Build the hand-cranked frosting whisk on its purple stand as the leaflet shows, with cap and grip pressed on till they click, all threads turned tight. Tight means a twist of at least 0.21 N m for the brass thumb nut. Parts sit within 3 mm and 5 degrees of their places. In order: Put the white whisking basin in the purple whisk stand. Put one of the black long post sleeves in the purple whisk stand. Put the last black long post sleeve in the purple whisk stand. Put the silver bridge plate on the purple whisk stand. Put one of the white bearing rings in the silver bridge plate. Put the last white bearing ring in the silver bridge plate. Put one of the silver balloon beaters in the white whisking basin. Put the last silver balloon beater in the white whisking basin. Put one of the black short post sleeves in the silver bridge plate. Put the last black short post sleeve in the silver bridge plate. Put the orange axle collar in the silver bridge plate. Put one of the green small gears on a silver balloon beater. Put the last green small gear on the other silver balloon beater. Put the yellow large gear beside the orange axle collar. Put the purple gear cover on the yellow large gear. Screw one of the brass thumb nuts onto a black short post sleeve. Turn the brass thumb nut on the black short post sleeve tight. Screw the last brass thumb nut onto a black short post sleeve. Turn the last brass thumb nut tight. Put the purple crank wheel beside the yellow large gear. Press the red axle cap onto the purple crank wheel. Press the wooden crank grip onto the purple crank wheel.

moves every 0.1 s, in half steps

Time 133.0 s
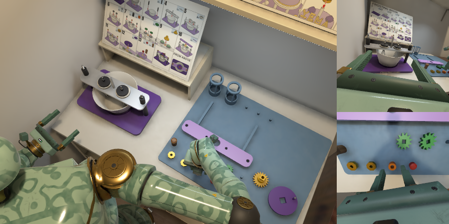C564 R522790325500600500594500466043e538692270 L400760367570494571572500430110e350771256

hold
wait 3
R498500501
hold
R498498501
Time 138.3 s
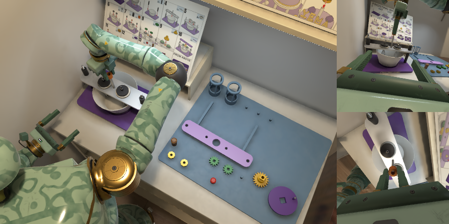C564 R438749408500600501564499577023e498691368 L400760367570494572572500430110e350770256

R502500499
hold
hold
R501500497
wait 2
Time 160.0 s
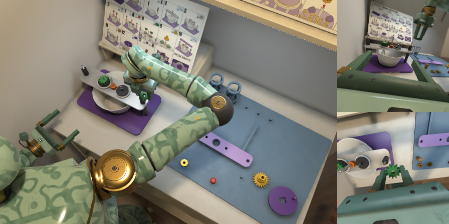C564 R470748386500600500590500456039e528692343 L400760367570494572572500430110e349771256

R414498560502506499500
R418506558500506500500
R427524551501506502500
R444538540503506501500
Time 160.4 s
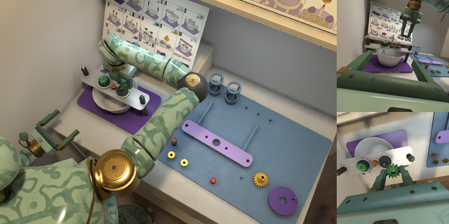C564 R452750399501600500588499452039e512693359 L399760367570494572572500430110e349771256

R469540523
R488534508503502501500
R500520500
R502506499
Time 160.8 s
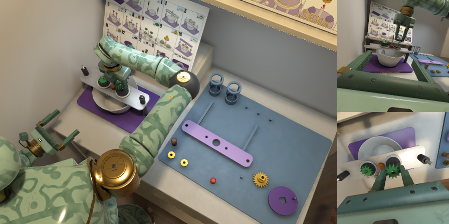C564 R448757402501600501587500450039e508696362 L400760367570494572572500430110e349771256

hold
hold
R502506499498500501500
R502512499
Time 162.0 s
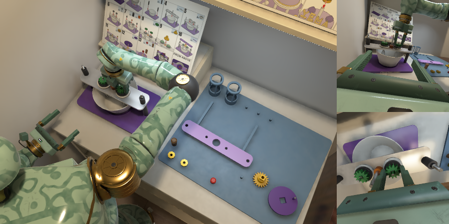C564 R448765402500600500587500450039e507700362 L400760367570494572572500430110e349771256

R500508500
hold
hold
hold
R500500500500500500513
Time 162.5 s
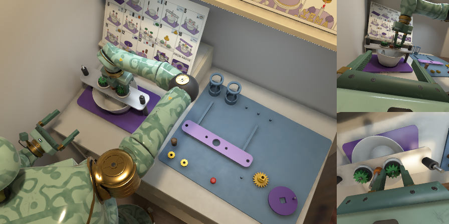C564 R448765402500600500587500450039e507700362 L400760367570494572572500430110e349771256

hold
hold
hold
R500486500
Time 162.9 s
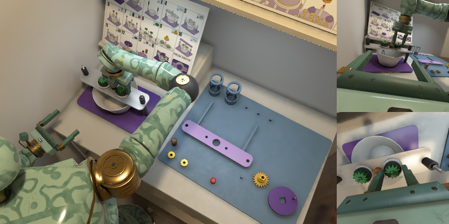C564 R448765402500600500587500450052e507700362 L400760367570494571572500430110e349771256

R500464500
R503438496
R511416490
R535424475
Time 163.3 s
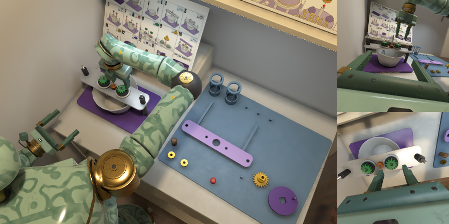C564 R450751401500600501587500450052e509695361 L399760367570494572572500430110e349771256

R567458456
R589488445500502500486
R594500442
R593506441497502499500
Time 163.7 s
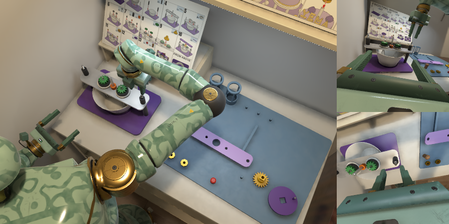C564 R468748389500600501586501449038e524692347 L400760367570494571572500430110e349771256

R592510439
R592514439
R593520441499502498500
R593524441
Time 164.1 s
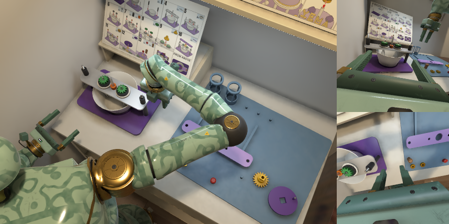C564 R489752376500600501586500448038e537693326 L400760367570494571572500430110e349771257

R590526440
R589526441e524504395
R590526442
R590526442500502500500
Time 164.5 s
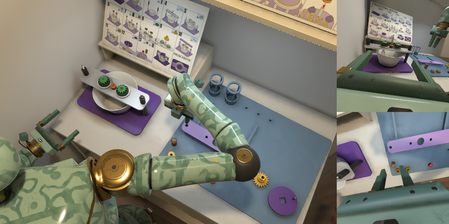C564 R509758363500600500586500448038e542693303 L400760367570494571572500430110e349770256

R590526442
R588526443499502498500
R588526443e490498424
R590526442
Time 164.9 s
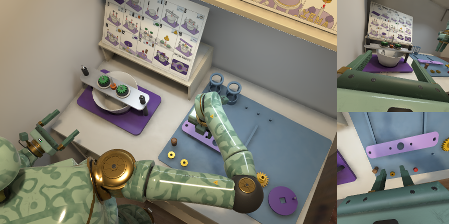C564 R528764350500600500585500447038e541691283 L400760367570494571572500430110e349771256

R590526442
R588528443499502498500
R588530443e487502457
R586532444e488508464
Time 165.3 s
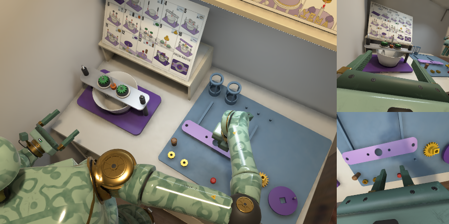C564 R548771338500600499585499447038e538691272 L400760367570494571572500430110e349771256

R586534444500502500500e490508472
R586534444e493510481
R586534444e495516487
R582532446
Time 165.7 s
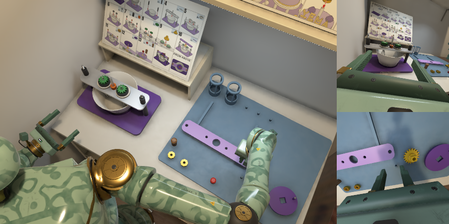C564 R567778325500600499584500446038e537693267 L400760367570494571572500430110e349770256

R578530451501502497500
R563524461
R544516473
R525508487
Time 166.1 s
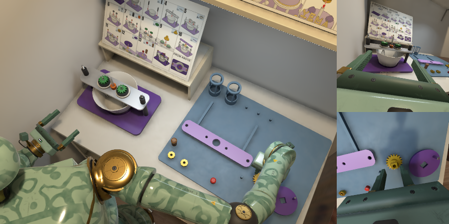C564 R579783317500600499584500445038e537696268 L400760367570494571572500430110e349770256

R509502495500500500500
hold
hold
hold
R500518500
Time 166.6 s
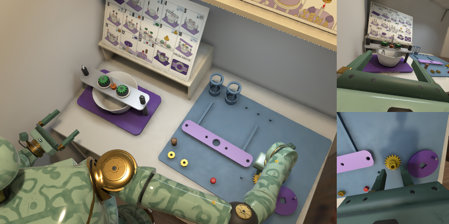C564 R580783317500600499584500446038e537697268 L400760367570494572572500430110e349770256

R501536502
R501536502e498530505
R500528500e496524500
Re497510499
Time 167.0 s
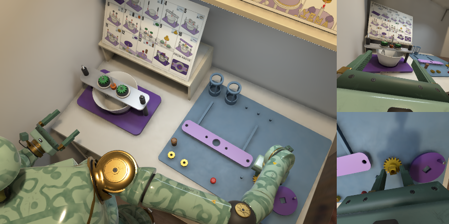C564 R580791317500600499584500446038e537702270 L400760367570494572572500430110e349771256

R498502501
R500500500500500500462
R500500500
hold
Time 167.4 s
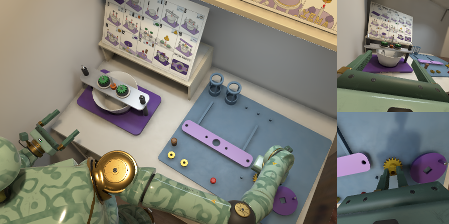C564 R580791317500600499584500446017e537702270 L400760367570494571572500430110e349771257

hold
R500496500
R496478502
R488458506
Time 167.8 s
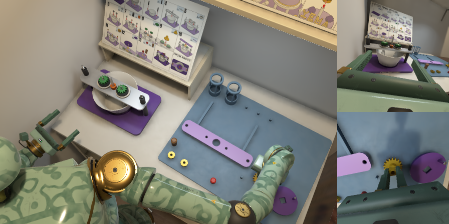C564 R580790317500600499584500446018e537701269 L400760367570494571572500430110e349771257

R464448521
R441450538
R426456548
R417462552500498500500e501482502
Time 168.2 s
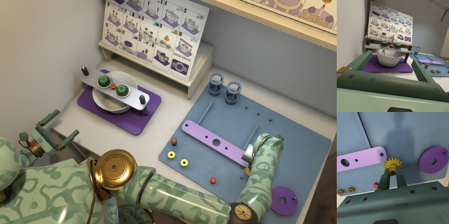C564 R568779325501600500584499446018e537693267 L400760367570494572572500430110e349771257

R415464553e503488505
R415464553e507490517
R416464555e509492522
R416464555e510496528
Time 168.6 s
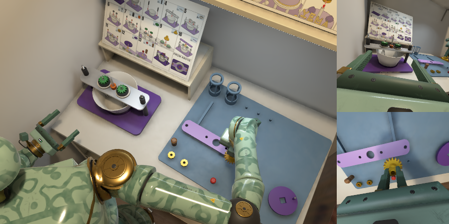C564 R550771337501600500584499446018e538691270 L400760367570494572572500430110e349771256

R416464555501498502500
R415464553
R415464553
R418464554e513506561
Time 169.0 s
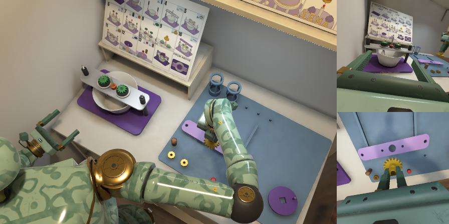C564 R531763348501600500585499447018e540689279 L400760367570494572572500430110e349771256

R418464554e513510563
R415464553501498502500e509506574
R415464553e506506580
R417464552
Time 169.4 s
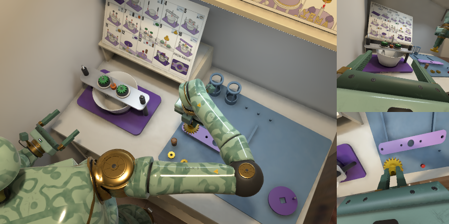C564 R512755360501600501585500447018e543691295 L400760367570494572572500430110e349771256

R417464552
R415464553500498500500
R415464553
R418464554
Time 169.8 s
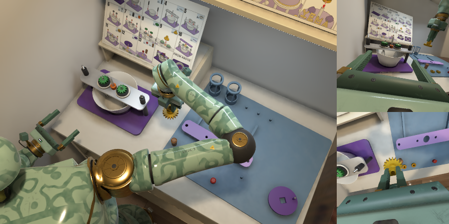C564 R494747372501600500585499448018e540692317 L400760367570494572572500430110e349771256

R418468554501498502500
R415472553
R413476554e449492596
R411482555
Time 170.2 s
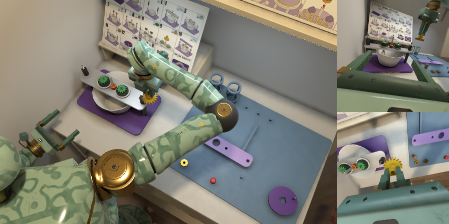C564 R475741384501600500586500449018e530692339 L400760367570494572572500430110e349771256

R411486555501498502500
R411492555
R411494555
R411498555
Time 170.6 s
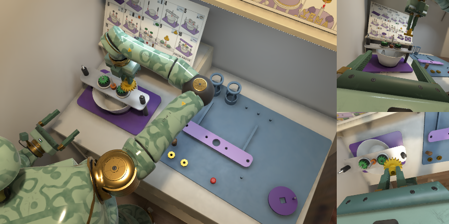C564 R455739397500600500586500449018e515691357 L400760367570494572572500430110e349771256

R418504551502498499500
R431512545
R451516532
R472516519
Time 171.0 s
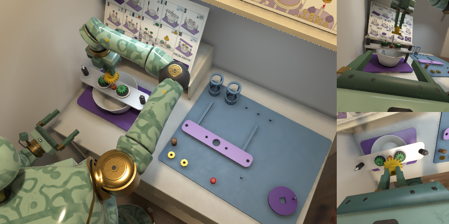C564 R440741406501600500587499450018e500691367 L399760367570494572572500430110e349771256

R488510508
hold
hold
hold
hold
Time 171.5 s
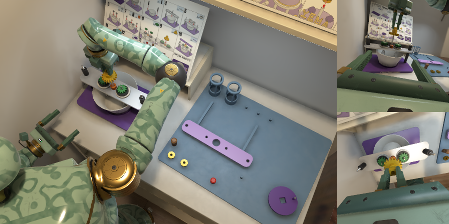C564 R438742408501600501587500450018e498692368 L400760367570494572572500430110e349771256

hold
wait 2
R502506499
R503512501
R503514501
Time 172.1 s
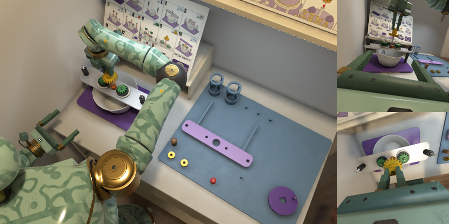C564 R439744408501600501587500450018e498693368 L400760367570494572572500430110e349771256

R500516500
R499524498
R499532498
R500536500
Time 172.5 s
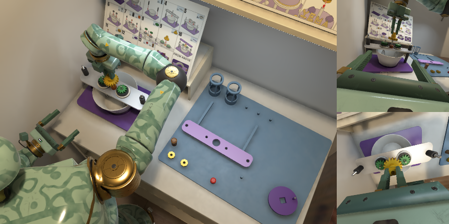C564 R438750408501600501587500450018e498696367 L400760367570494572572500430110e349771256

R500538500
R499530498
R499522498
R499516498
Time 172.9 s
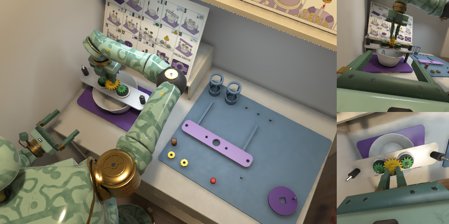C564 R438757408501600501587500450018e498699367 L400760367570494572572500430110e349771256

R500514500
hold
hold
R502500499498500501513
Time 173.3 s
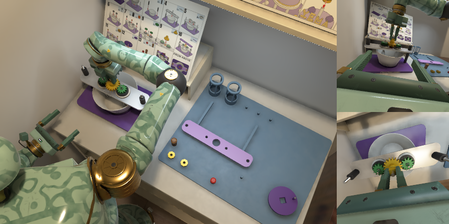C564 R438758408500600501587500450018e498700367 L400760367570494572572500430110e349771256

hold
hold
R499500498
R499496498
R499478498
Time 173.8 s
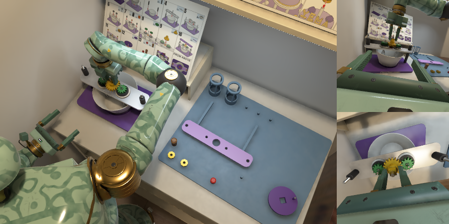C564 R438758408500600500587500450031e498700367 L400760367570494572572500430110e349771256

R502458499
R511450494502492499500
R524456485502482499500
R543470475500478500500
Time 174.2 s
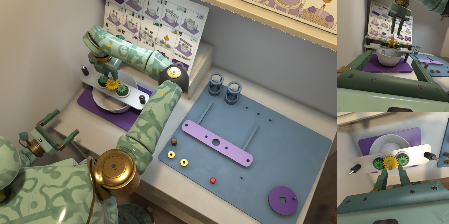C564 R441748406501600501590500456031e501695366 L399760367570494571572500430110e349771256

R564482467498476501540
R575492461498472501540
R580498459500470500529
R585502456500468500500
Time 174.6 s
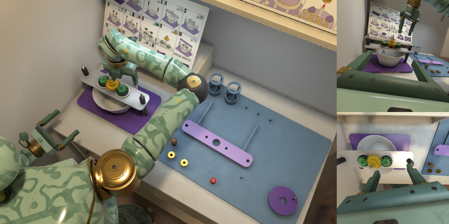C564 R456746398500600501597500475074e516693356 L400760367570494571572500430110e349771256

R589506454500466500500
R591510453499464498500
R590516451499464498500
R588524452497466499500
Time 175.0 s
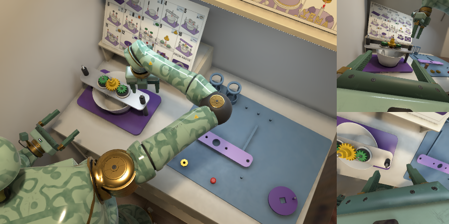C564 R476748388500600501600500502074e530693340 L400760367570494571572500430110e349771257

R587532455497466499500
R583540457500466500500
R582548458500466500500
R580550459500466500500
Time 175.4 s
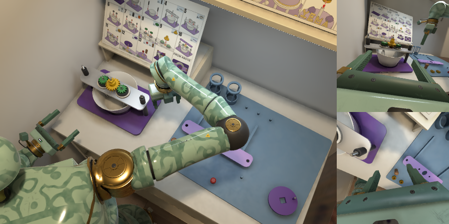C564 R495758378500600500596500528074e539693322 L400760367570494571572500430110e349771257

R578552460500466500500
R578554460501466497500
R578554460501468497500e511496443
R578552460500468500500e507496449
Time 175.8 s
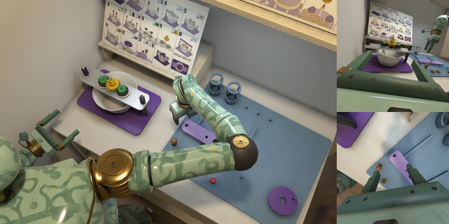C564 R512770370501600500585499552074e542691308 L400760367570494571572500430110e349770256

R578552460500466500500e505494453
R577552458500466500500
R575552459500466500500
R571548463501468497500
